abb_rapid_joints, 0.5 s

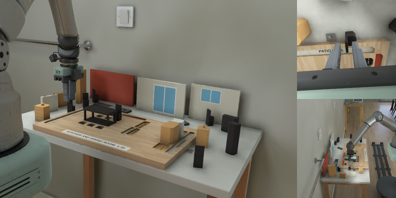R joints -25 49 7 86 -7 46 -57, 559 288 70, 0 0 -100, 100 2 0, 21. Torso joints 528. Base. Camera -236 -490 360, 85 46 -25, 49 -87 5
MoveAbsJ [-24.6,49.1,6.7,85.9,-7.1,45.5,-57.3], vmax, fine, tool0;
g_MoveTo 20.9;
Set_torso [528.4];
Set_base [0.0,0.0,0.0];

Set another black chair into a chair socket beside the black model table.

MoveAbsJ [-24.8,50.8,6.4,85.8,-7.3,43.8,-56.8], vmax, fine, tool0;
